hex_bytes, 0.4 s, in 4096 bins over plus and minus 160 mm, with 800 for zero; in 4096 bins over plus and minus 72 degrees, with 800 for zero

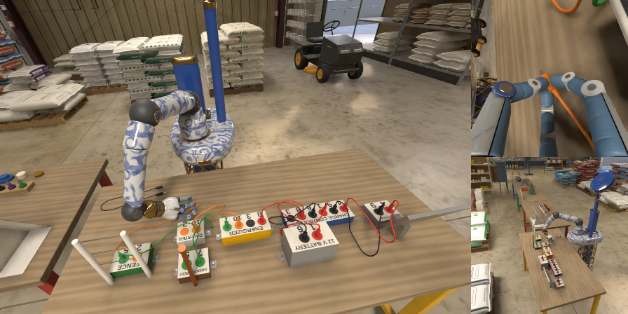R -225 700 598, 61 59 52, -45 81 -39, 8, tips 0 -10 144, 12 3 145, -13 3 145. Base. Camera 714, -3 60 80, 100 6 0

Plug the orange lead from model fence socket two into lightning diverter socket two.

7FC74577C800800800FF0800800800800800800800800800800800800
